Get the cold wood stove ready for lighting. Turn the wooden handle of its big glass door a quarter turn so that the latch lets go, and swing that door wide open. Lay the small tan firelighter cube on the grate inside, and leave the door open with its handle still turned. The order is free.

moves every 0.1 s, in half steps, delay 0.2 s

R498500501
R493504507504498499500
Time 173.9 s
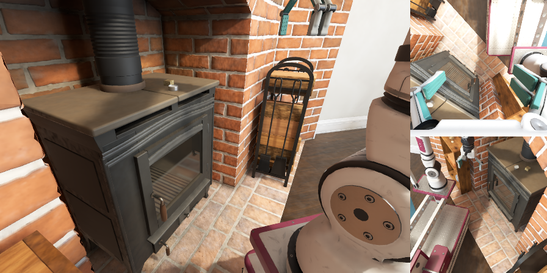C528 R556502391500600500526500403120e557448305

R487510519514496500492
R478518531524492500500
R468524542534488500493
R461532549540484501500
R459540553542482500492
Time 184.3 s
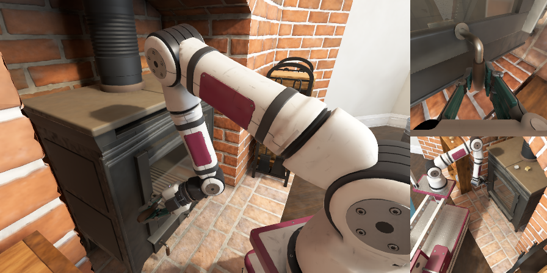C528 R453629363416554500552580470022e484512357

R572498473506486501500
R586498473506484501500
R593500476504484499500
R598500479506486498500
R600500485508486497500
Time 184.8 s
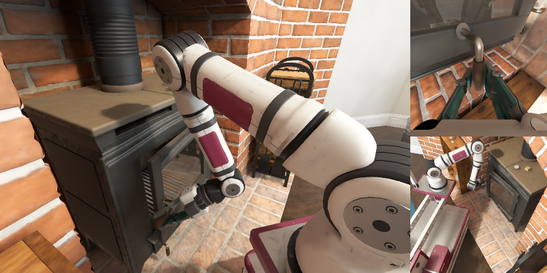C528 R469629357416554492555581479022e487515362

R599500491509488499500
R598500497510490497500
R602502501512492496500
R603502508513494498500
R605502514515494497500
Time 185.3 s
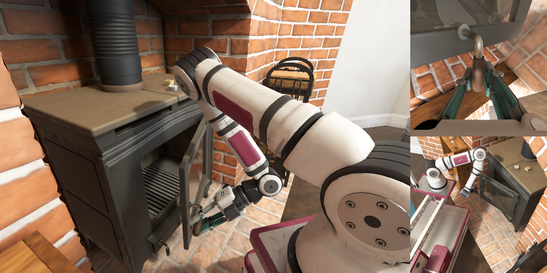C528 R496629353419556485558581492022e496524373

R602502519517494496500
R599502525518496494500e561528538
R600502530518496494500
R597502537518494494500
R596502542519494496500e598490534
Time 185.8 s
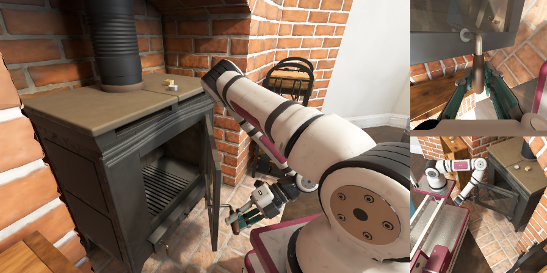C528 R524629355421560486560580507022e512532385

R595502548519496496500e604486529
R591502553519496499500e589496522
R589502557519494499500e578504516
R587500561519496499500e570508512
R582500564522494499500e567498509
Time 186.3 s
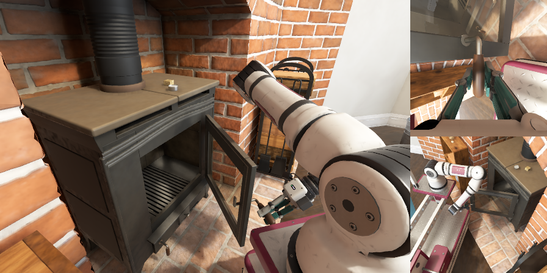C528 R548629363423564491561576521022e535533394

R581500570524494500500e588476504
R575500572524494500500e583476500
R573500576525492497500
R570498581525490497500
R566498583526490499500
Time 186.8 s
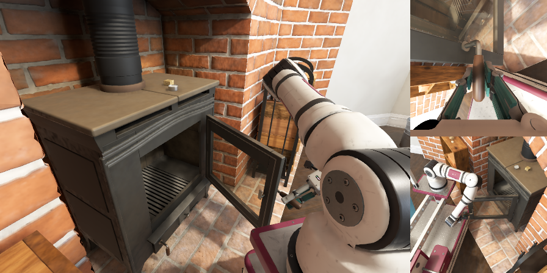C528 R574629381424565498559570540022e557531395

R561498586528488498500
R557498587528486495500
R552496591530484494500
R549496593531482495500e538518495
R546496595533480494500
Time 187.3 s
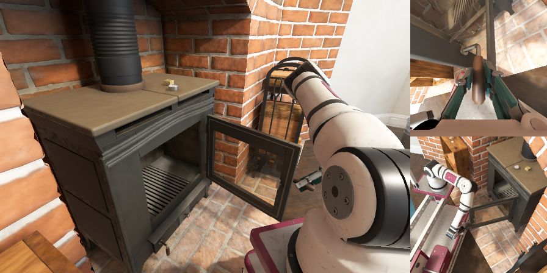C528 R593630401425566503554559560022e571533394

R540496594530480494500
R530496584527482493500
R521496568524484495500
R513496552519488496500
R505498535512494496500
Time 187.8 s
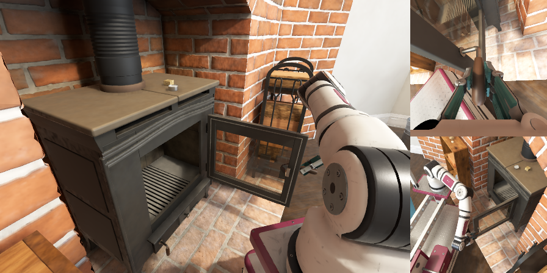C528 R605629425428569506544539581022e582539393

R500498517507498500500
hold
hold
R498500501500500500500
hold
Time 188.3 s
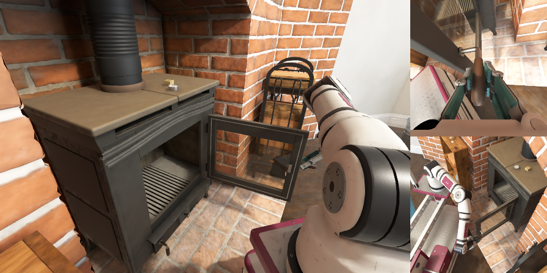C528 R608629432428569508540531586022e585542392

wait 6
R498500501500500500526
hold
hold
hold
hold
hold
